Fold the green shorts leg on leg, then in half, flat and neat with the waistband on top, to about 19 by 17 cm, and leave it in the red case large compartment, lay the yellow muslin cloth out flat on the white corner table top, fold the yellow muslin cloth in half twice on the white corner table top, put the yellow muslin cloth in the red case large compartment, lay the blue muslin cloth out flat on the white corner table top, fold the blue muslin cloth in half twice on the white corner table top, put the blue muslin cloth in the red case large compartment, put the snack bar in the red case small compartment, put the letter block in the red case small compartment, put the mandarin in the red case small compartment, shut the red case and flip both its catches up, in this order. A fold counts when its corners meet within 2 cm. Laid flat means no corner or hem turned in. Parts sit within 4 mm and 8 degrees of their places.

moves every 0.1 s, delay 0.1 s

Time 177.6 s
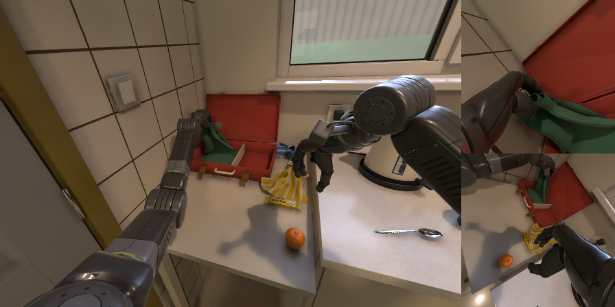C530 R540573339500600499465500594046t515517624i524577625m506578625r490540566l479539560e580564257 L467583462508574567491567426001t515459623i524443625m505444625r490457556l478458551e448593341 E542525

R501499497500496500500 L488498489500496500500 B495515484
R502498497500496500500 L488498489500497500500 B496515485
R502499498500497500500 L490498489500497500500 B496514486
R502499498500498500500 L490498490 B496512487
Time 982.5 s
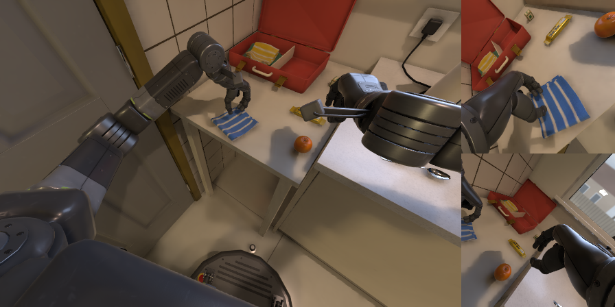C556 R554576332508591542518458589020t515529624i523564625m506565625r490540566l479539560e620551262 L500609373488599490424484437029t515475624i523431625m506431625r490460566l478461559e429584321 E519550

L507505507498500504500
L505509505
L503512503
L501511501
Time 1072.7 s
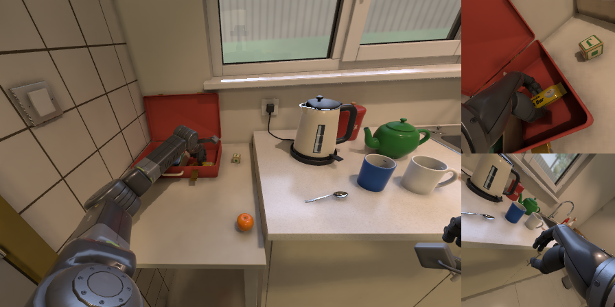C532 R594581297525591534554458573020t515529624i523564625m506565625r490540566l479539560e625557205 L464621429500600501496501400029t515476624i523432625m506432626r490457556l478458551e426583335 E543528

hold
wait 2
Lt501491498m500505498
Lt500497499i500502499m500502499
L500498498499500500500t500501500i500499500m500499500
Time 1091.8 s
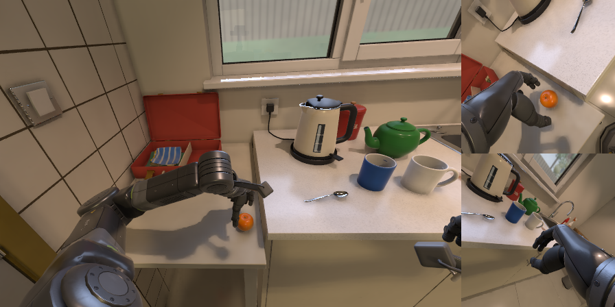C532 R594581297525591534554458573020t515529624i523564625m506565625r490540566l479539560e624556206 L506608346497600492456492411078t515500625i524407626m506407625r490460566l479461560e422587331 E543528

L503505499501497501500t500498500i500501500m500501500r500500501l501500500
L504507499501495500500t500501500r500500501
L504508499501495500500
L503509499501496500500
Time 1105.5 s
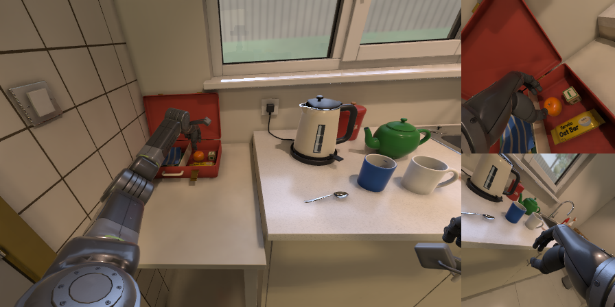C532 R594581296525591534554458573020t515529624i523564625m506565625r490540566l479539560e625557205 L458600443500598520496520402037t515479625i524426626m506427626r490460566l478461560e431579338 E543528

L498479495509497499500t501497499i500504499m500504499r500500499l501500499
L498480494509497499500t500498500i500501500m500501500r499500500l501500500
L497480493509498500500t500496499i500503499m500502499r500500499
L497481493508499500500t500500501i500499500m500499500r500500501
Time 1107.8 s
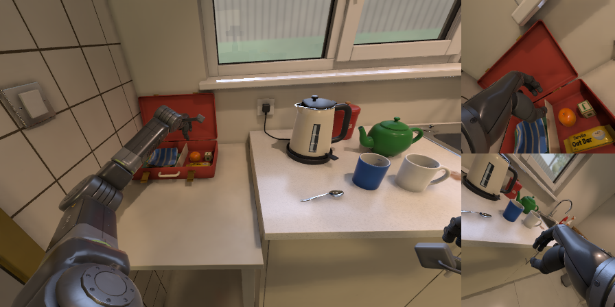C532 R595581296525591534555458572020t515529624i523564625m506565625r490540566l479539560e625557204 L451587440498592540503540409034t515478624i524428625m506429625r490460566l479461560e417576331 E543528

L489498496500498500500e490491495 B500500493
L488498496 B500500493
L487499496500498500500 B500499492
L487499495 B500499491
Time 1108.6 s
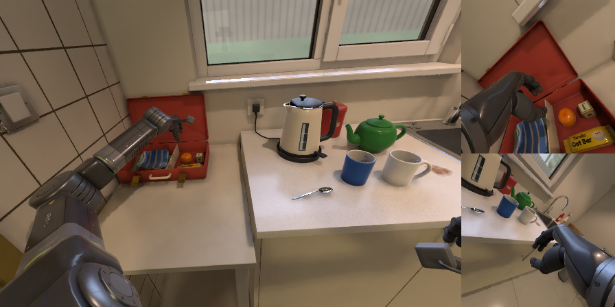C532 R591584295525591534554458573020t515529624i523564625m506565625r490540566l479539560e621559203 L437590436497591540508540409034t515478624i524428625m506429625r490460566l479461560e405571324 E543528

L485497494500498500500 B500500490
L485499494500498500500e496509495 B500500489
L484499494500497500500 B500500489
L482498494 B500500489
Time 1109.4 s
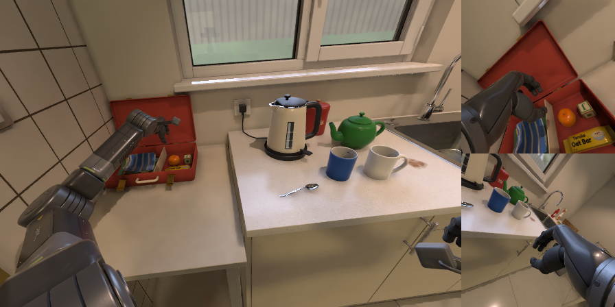C532 R592584294525591534554458572020t515529624i523564625m506565625r490540566l479539560e622559202 L424590432495591540513540410034t515478624i524428625m506429625r490460566l479461560e403580320 E543528

L481499493500497500500 B500500488
L481499492500497500500 B499500488
L482498492 B499500488
L482498492500498500500 B500500488
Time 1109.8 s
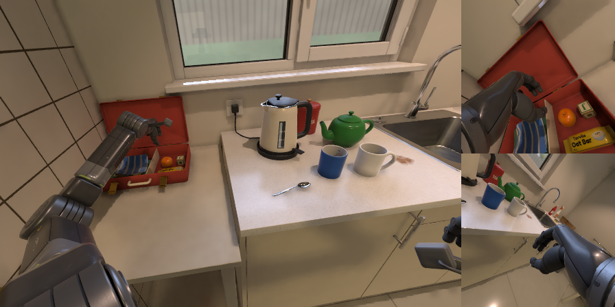C532 R595584297525591534554458573020t515529624i523564625m506565625r490540566l479539560e626559206 L418590431493591540518541410034t515478624i524428625m506429625r490460566l479461560e405584319 E543528

L482499492500497500500 B500500488
L483499492500497500500 B500499488
L483499492500497500500 B500499488
L483498491 B500500488
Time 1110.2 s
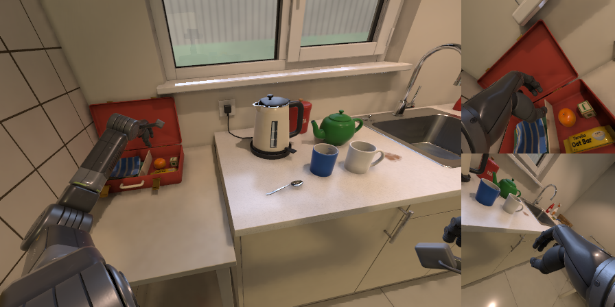C532 R595584298525591534554458573020t515529624i523564625m506565625r490540566l479539560e626559206 L411590428491591539521540411034t515478624i524428625m506429625r490460566l479461560e405588316 E543528

L483498491500498501500 B500500489
L483499492500497501500 B500500489
L484498492500497500500 B500500489
L485498492500497500500 B500500489
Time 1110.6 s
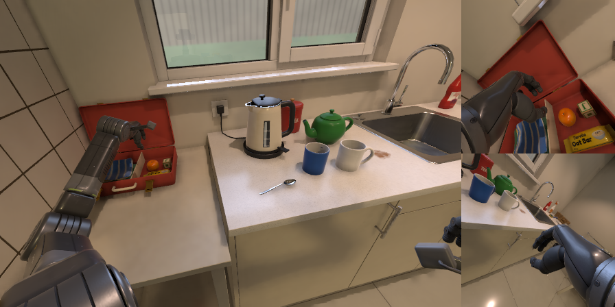C531 R591580294525591534554458573020t515529624i523564625m506565625r490540566l479539560e622555202 L400586421489591539524541412034t515478624i524428625m506429625r490460566l479461560e401587311 E543528

L485499491 B500500489
L485499492500498500500e497502494 B499500489
L486499492500498500500 B499500490
L486498492500498500500 B500499491
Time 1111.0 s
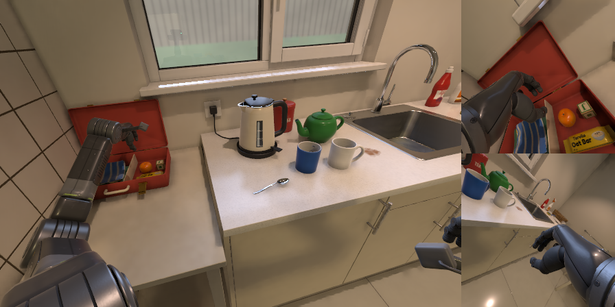C531 R591580294525591534554458573020t515529624i523564625m506565625r490540566l479539560e622555202 L393586418489591539527540413034t515478624i524428625m506429625r490460566l479461560e400588309 E543528

L487499492500498500500 B500499491
L489498493500498500500 B500500491
L489498493500498501500 B500500491
L489499493500498501500 B500500492
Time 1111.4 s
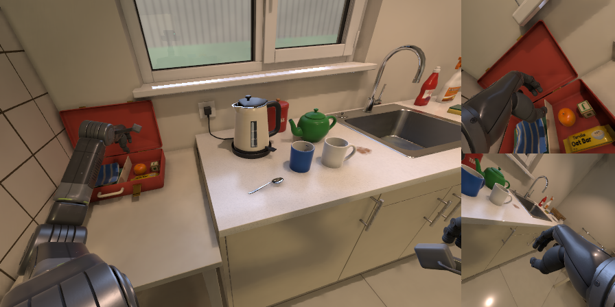C532 R588586296525591534554458572020t515529624i523564625m506565625r490540566l479539560e617561204 L385592419488591539528540413034t515478624i524428625m506429625r490460566l479461560e396596311 E543528

L490499493500498500500 B500500493
L491498494500498500500 B500500493
L491499494 B500500493
L492499495500499500500 B500500494
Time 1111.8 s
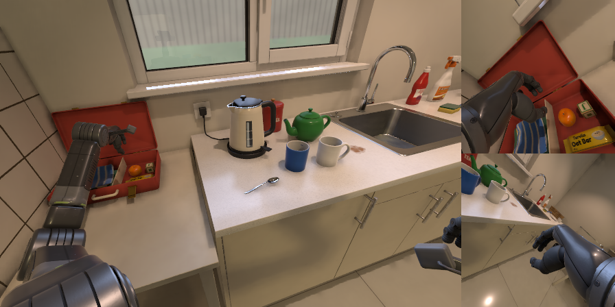C532 R588586296525591534554458572020t515529624i523564625m506565625r490540566l479539560e618561204 L381592417487591538531541414034t515478624i524428625m506429625r490460566l479461560e396597309 E543528

L493499495500499500500 B500500495
L494498495 B500500495
L495499496500499500500 B500500496
L496499497500499500500 B500500497
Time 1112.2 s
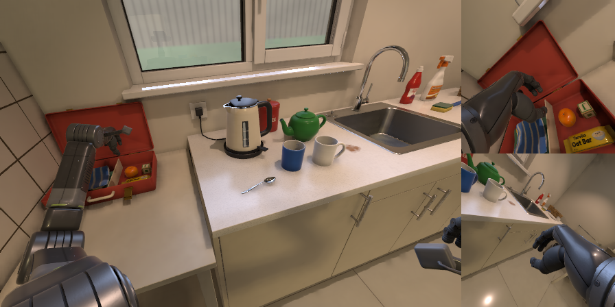C532 R593584296525591534554457573020t515529624i523564625m506565625r490540566l479539560e623559204 L383590414486591538532540414034t515478624i524428625m506429625r490460566l479461560e401596308 E543528

L496499497 B500500497
L497498497 B500500497
L498498497500499500500
B500500499
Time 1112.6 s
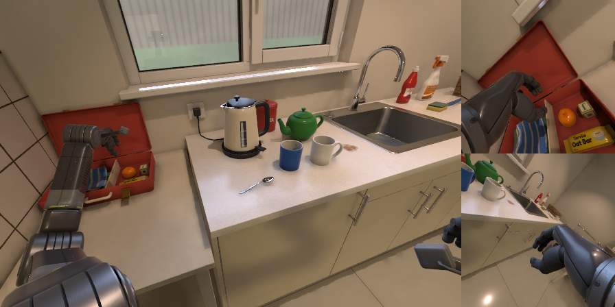C532 R593584296525591534554458573020t515529624i523564625m506565625r490540566l479539560e624559205 L381590413486591538533540415034t515478624i524428625m506429625r490460566l479461560e401596307 E543528

hold
hold
hold
E504499
E524496
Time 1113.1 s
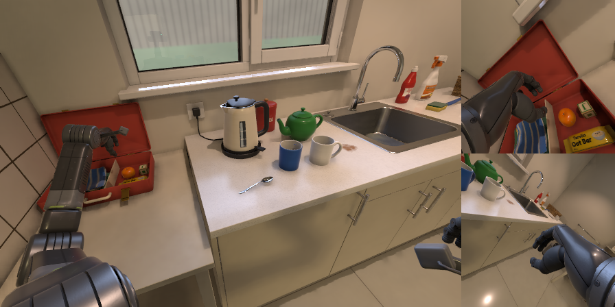C532 R593584296525591534554458573020t515529624i523564625m506565625r490540566l479539560e624559205 L380590412486592538534540415034t515478624i524428625m506429625r490460566l479461560e401596307 E543528

E555491
E586486
E605483
E604484
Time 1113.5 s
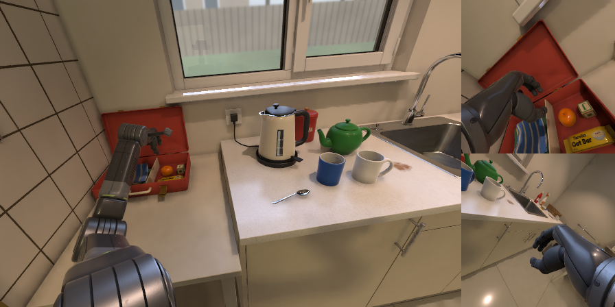C529 R603582277531591530566458562020t515529624i523564625m506565625r490540566l479539560e618557182 L414588429492592540518540410034t515478624i524428625m506429625r490460566l479461560e416594321 E560526

E582487
hold
hold
hold
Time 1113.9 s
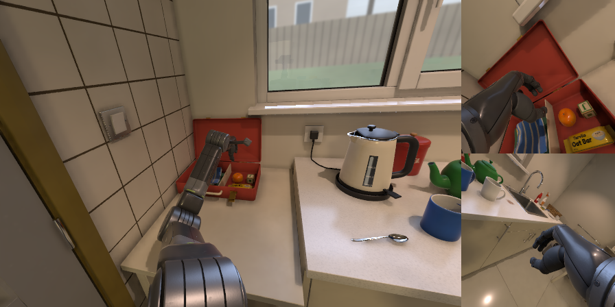C524 R616586239539591516584457534020t515529624i523564625m506565625r490540566l479539560e594561145 L496592450508592540484540410034t515478624i524428625m506429625r490460566l479461560e458598349 E576523

hold
hold
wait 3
Le490492500
Le483486500
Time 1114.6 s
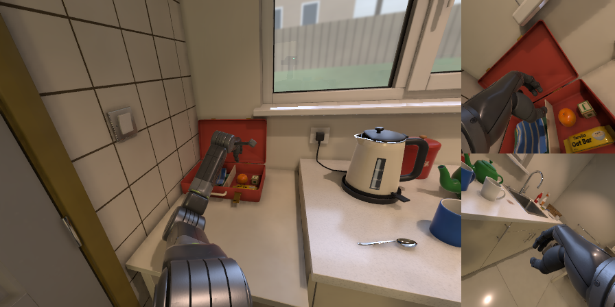C524 R618586233540591515585458531020t515529624i523564625m506565625r490540566l479539560e593562140 L506593448509592539481540411034t515478624i524428625m506429625r490460566l479461560e463598348 E576523

Le481483500
Le483483500
Le485483500
Le486482500
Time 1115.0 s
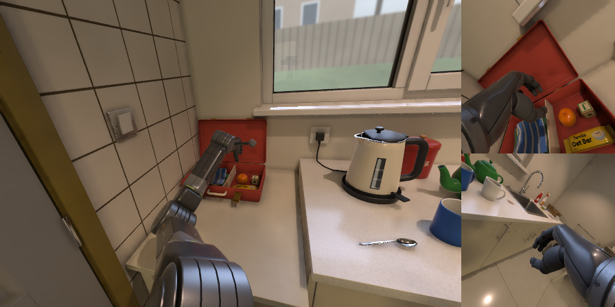C524 R618586233540591515585458531020t515529624i523564625m506565625r490540566l479539560e593562140 L505592448509591539481540411034t515478624i524428625m506429625r490460566l479461560e455591348 E576523

Le487482500
Le488482500
L500499499e489482500
Le490481500
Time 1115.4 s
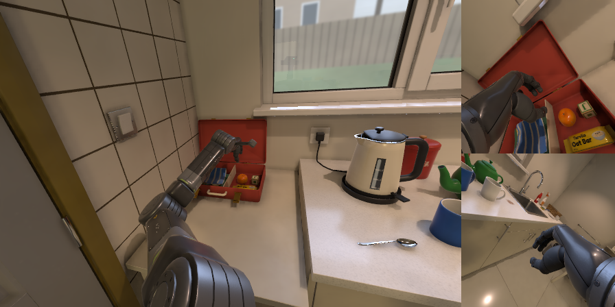C524 R614586232540591515585458531020t515529624i523564625m506565625r490540566l479539560e589561139 L502592447509592539481540411034t515478624i524428625m506429625r490460566l479461560e447583347 E576523

hold
hold
hold
hold
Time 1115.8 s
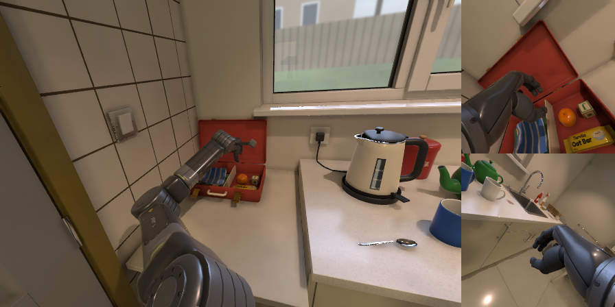C524 R614586232540591515585457531020t515529624i523564625m506565625r490540566l479539560e589561139 L502592447509592539481540411034t515478624i524428625m506429625r490460566l479461560e445580347 E576523

L500495501502500500500
L500491503504500499500
L501487505506499499500e505507501
L501484507507499499500
L502481508508499499500
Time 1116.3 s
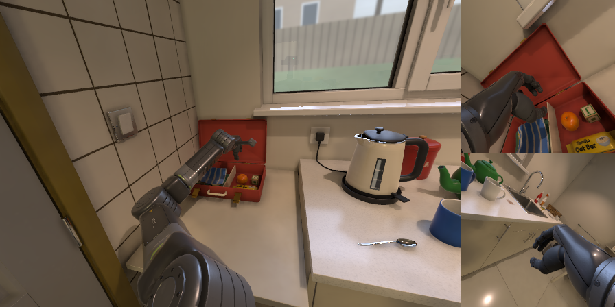C524 R614586232540591515585457531020t515529624i523564625m506565625r490540566l479539560e589561139 L502589449510589545482546413034t515478624i524428625m506429625r490460566l479461560e447582347 E576523

L501480509509499498500
L501480510510499498500
L501481511510499498500
L502480511510499498500
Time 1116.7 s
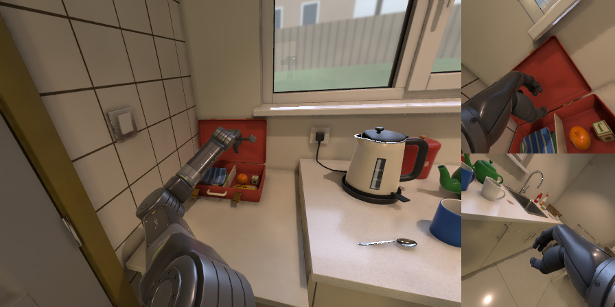C524 R618586233540591515585457531020t515529624i523564625m506565625r490540566l479539560e593562140 L506581454511582555484557419034t515478624i524428625m506429625r490460566l479461560e452583349 E576523

L502481510509499498500
L502481510510499499500
L502480511510499499500
L502479511510498499500
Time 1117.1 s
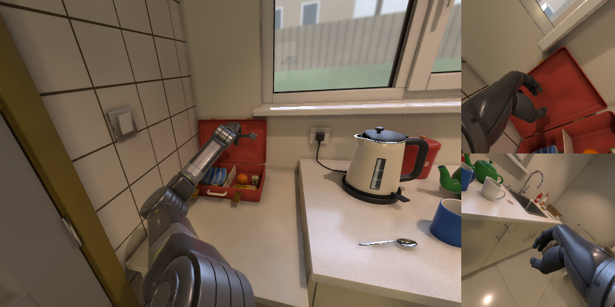C524 R616588237540591515585457530020t515529624i523564625m506565625r490540566l479539560e590563144 L505575464512574566486567427034t515478624i524428625m506429625r490460566l479461560e452584355 E576523

L503478511510498498500
L503479511510498498500
L504480511510498498500
L504483512510497499500
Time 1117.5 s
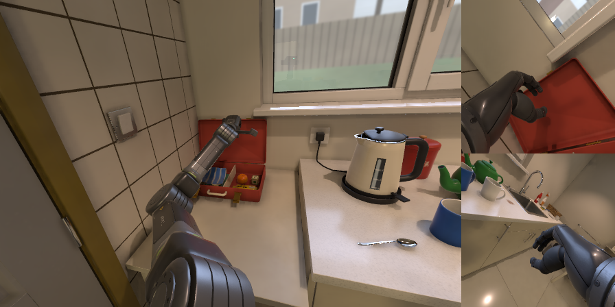C524 R614586232540591515585457531020t515529624i523564625m506565625r490540566l479539560e589561139 L504565464512564576490577437034t515478624i524428625m506429625r490460566l479461560e454581352 E576523

L504486513510498499500
L504490514509499499500e510494506
L503494515507499499500e510493505
L503496513505499499500e511493506
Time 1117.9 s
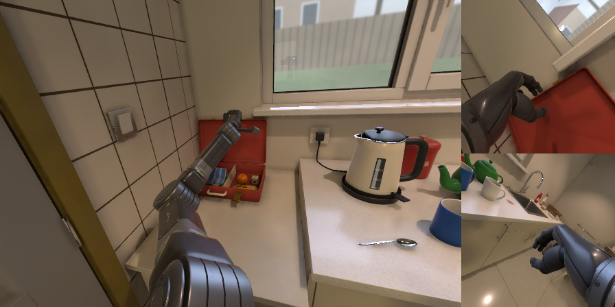C524 R616586236540591515585458531020t515529624i523564625m506565625r490540566l479539560e591561143 L505560473510554584493584446034t515478624i524428625m506429625r490460566l479461560e459579357 E576523

L502497511504500499500e510495505
Le506498503
L501499501501500500500
hold
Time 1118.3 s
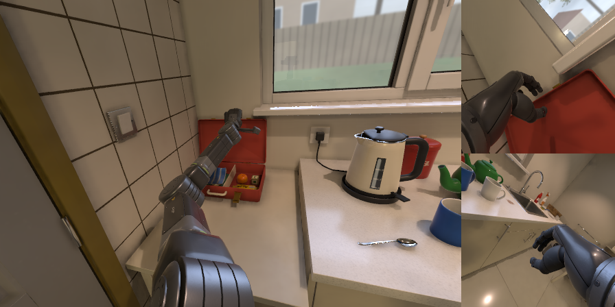C524 R616586236540591515585458532020t515529624i523564625m506565625r490540566l479539560e591561143 L505559477510550586494586450034t515478624i524428625m506429625r490460566l479461560e461578358 E576523

hold
hold
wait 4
L501499500501500500500t500495500i500504500m500505500
L501499501502501500500
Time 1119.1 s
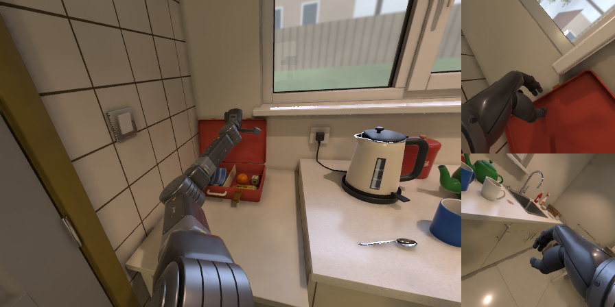C524 R616586236540591515585458531020t515529624i523564625m506565625r490540566l479539560e591561143 L506560478510550586494587451032t515477624i524429625m506430625r490460566l479461560e462578358 E576523

L501498503504501500500i500505500m500505500
L501498505505501499500t500499500i500501500m500501500
L501499506505502499500t500495499i500502499m500502499r500500498l500500499
L501499505505502499500t500501500i501500500m501500500r500500499l500500501
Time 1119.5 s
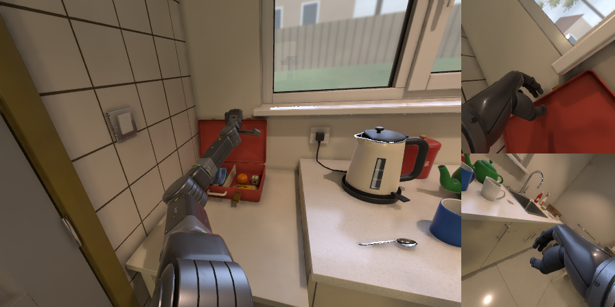C524 R616586236540591515585458531020t515529624i523564625m506565625r490540566l479539560e591561143 L506559480512545589494589456023t515472624i524433625m506434625r490460566l479461559e464579359 E576523

L501499504504501500500t500497500i500502500m500502500r500500499l500500499
L501499502503501500500t501494499i499503500m500503500r500500497l500500497
Lt500500501i500501500m500500501r500500501l501500500
Lm500499500l500500501
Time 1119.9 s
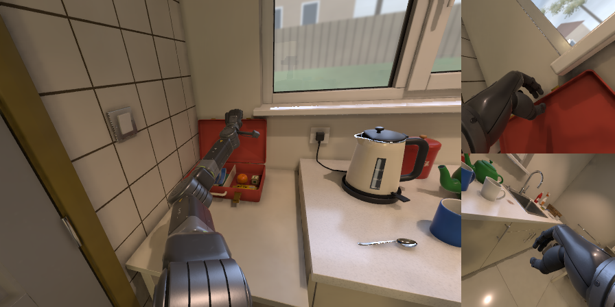C524 R616586236540591515585458532020t515529624i523564625m506565625r490540566l479539560e591561143 L506560482514541590493591460017t516468624i523436625m506437625r490460564l479461558e467580359 E576523

hold
L500498499t500501500l500500501
hold
hold
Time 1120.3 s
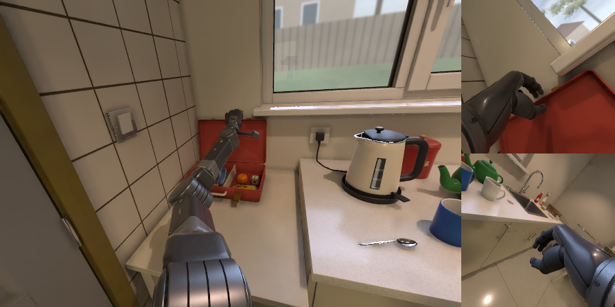C524 R616586236540591515585458531020t515529624i523564625m506565625r490540566l479539560e591561143 L506560482514541590493591460021t515471625i524435625m506435625r490460566l479461560e467580359 E576523

hold
L500498499501500500500
L500498501
L501499502
L501499503501500499500
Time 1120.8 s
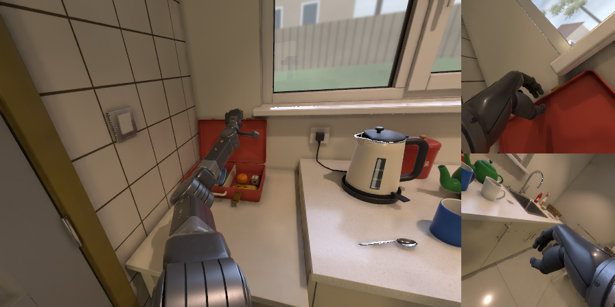C524 R616586236540591515585458531020t515529624i523564625m506565625r490540566l479539560e591561143 L507560483514540591493592460021t515471625i524435625m506435625r490460566l479461560e468580359 E576523

L502499503501501499500e507498502
L501499504
L501498503501501500500
L500498503
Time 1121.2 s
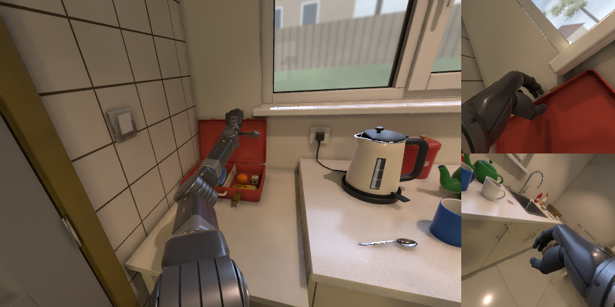C524 R616586236540591515585457531020t515529624i523564625m506565625r490540566l479539560e591561143 L507560485515539591494592462021t515471625i524435625m506435625r490460566l479461560e471579360 E576523

L501499503501500500500
L501498503
L501499503501500500500
L501499502
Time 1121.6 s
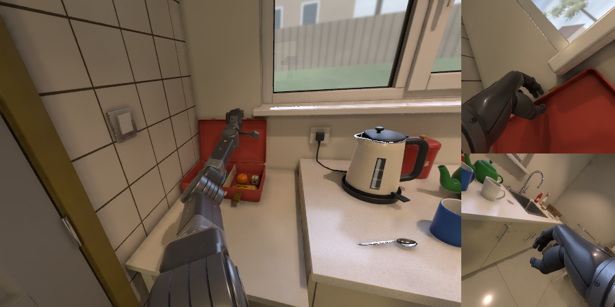C524 R616586236540591515585458531020t515529624i523564625m506565625r490540566l479539560e591561143 L507560487515538591494593463021t515471625i524435625m506435625r490460566l479461560e476580361 E576523

L501499501501501499500
L501499500
hold
L500498498
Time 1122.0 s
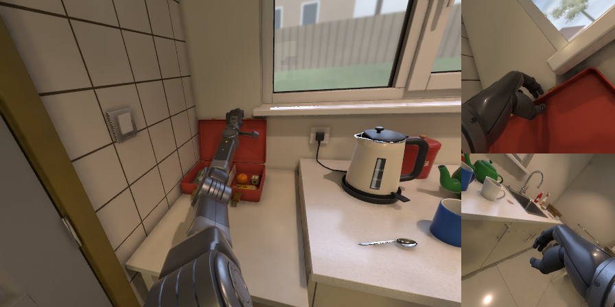C524 R616586236540591515585458531020t515529624i523564625m506565625r490540566l479539560e591561143 L508560488516537591494593463021t515471625i524435625m506435625r490460566l479461560e481581361 E576523

hold
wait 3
L499497497
hold
hold
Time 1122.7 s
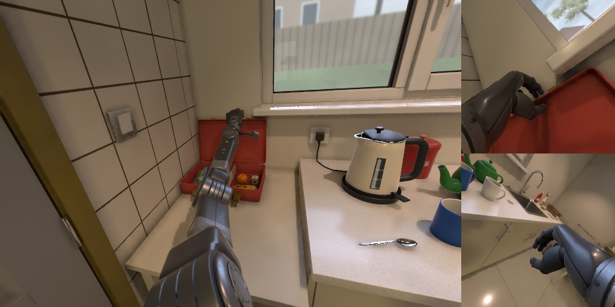C524 R616586236540591515585458531020t515529624i523564625m506565625r490540566l479539560e591561143 L508560488516537591494593463021t515471625i524435625m506435625r490460566l479461560e480581361 E576523

hold
L501499497t500496500i500502501m500502501
Lt500494500i500504501m500504501
L500499497t500494500i500505500m500505500
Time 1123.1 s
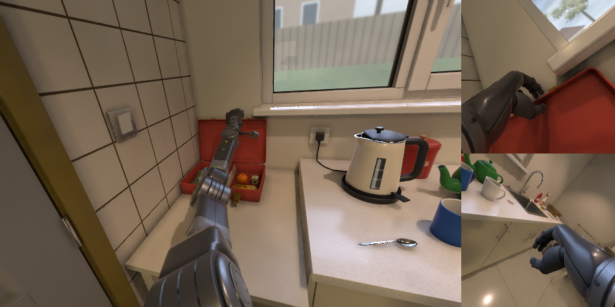C524 R616586236540591515585458531020t515529624i523564625m506565625r490540566l479539560e591561143 L508560488516537591494593463016t515468625i524437626m506437626r490460566l479461560e480581361 E576523

Lt500495500i500507500m500506500
Lt500495500i500507500m500506500
Lt500495500i500507500m500506500
Lt500495500i499503499m500500499
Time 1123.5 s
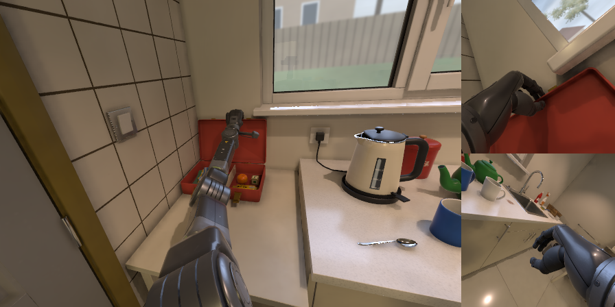C524 R616586236540591515585458531020t515529624i523564625m506565625r490540566l479539560e591561143 L508560488516537592494593464002t515461625i525444627m506443627r490460566l479461560e480581361 E576523

Lt500498499i499504498m500503498
Lt500495498i499506498m500505498r500500499l500500499
L499499498t500493497i498508498m500507498r500500497l501500497
L499499496
L498498494500499501500r500500497l501499497
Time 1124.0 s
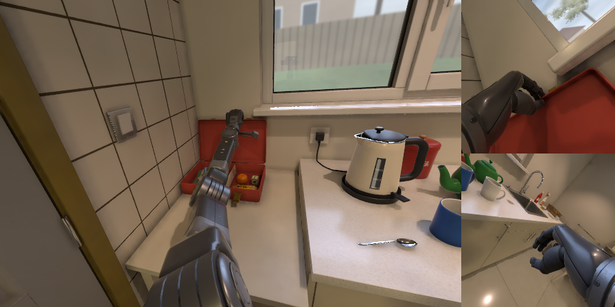C524 R616586236540591515585458531020t515529624i523564625m506565625r490540566l479539560e591561143 L508560487516537592494593464001t515460624i524445626m507444626r490460564l479461557e479581361 E576523

L497498492r500500497l501500497
L497498491r500500497l500500498
L498498490499499500500r500500497l500500498
L498498490499498500500
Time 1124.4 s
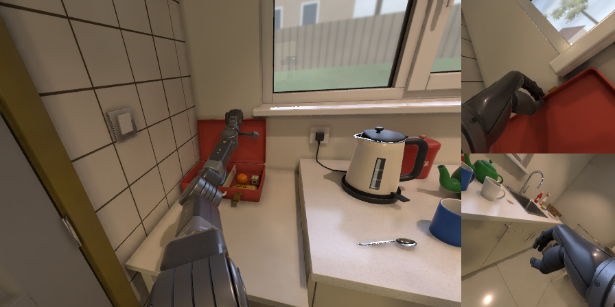C524 R616586236540591515585458531020t515529624i523564625m506565625r490540566l479539560e591561143 L507559485515537592494593464001t515460624i524445626m507444626r490460560l479461554e471581360 E576523

L498498489r500499497l500499498
L498499489
L497499489501499500500t501492497i499506498m499504498l500499498
L497499490r499499498e490505496
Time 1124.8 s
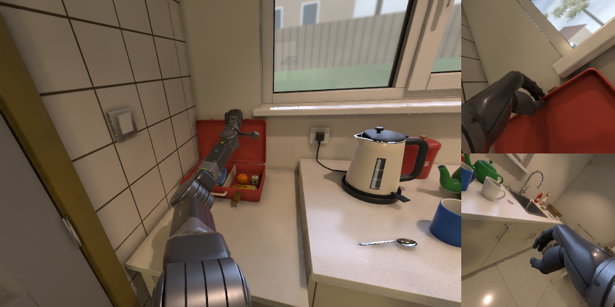C524 R618586233540591515585457531020t515529624i523564625m506565625r490540566l479539560e593562140 L510559478514537592495593464001t515461624i524445626m507445626r490459558l479460552e470583356 E576523

L498499490
L498499490500499501500
L497500489501499500500t501491497r500498499l500499499
L498500489501499500500
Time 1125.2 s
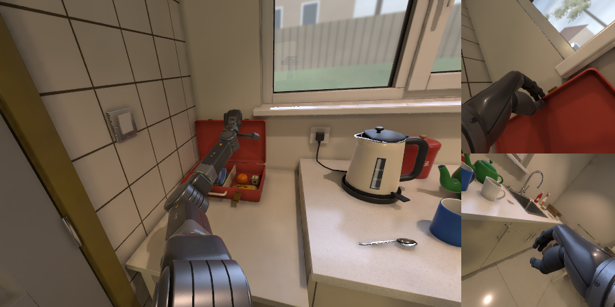C524 R618586233540591515585458531020t515529624i523564625m506565625r490540566l479539560e593562140 L509558475513536592495593465001t515461624i524445626m506445626r490458556l478459551e466585355 E576523

L498500490501499500500
L498500490501499500500
L498501490502499500500
L498501489
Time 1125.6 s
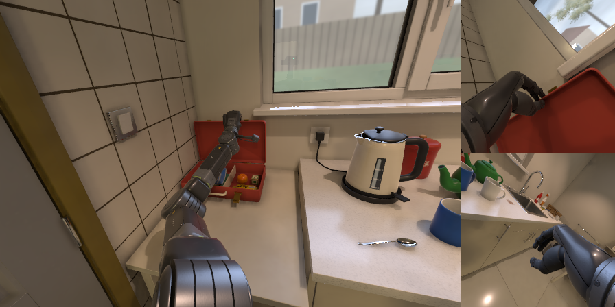C524 R618586233540591515585457531020t515529624i523564625m506565625r490540566l479539560e593562140 L508558471512533593496594467001t515461624i524445626m506445626r490457556l478458550e464589353 E576523

L498500489501499500500
L498500490501499500500
L498501490502499500500
L498501490
